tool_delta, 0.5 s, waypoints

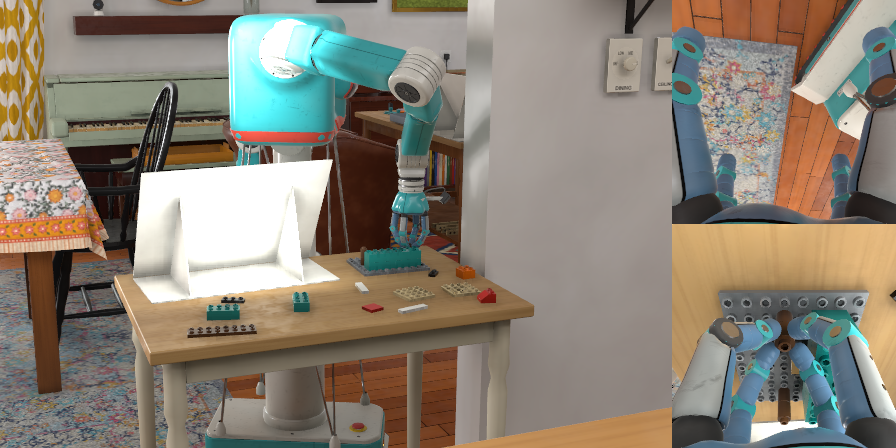R 171 551 2126, -2 100 -2, -45 -2 -89, 14, tips 0 -13 123, 13 0 123, 0 15 123, -14 0 123. L -210 863 2715, 7 100 -4, 95 -8 -31, 126, tips 0 73 123, 73 0 123, 0 -73 123, -73 0 123. Base. Camera 1339, 0 23 97, 100 0 0

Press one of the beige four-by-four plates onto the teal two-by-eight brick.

R499500497500500500504t500496500i504500500m500501500r499500500 L500500499500500500500 B501500500
